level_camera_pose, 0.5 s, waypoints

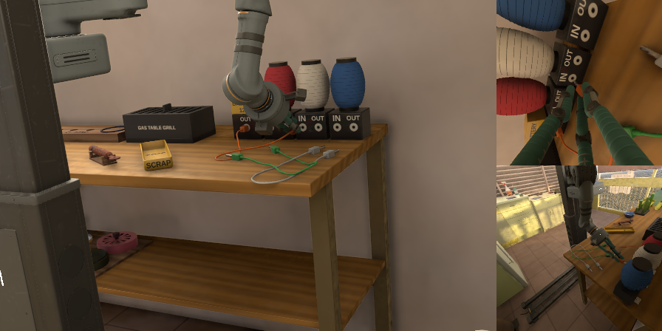R 88 294 1554, 39 50 77, 66 44 -61, 19. Base. Camera 1127, -2 24 97, 99 10 0
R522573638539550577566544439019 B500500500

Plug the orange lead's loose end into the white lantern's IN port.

R523574639539550577566543438000
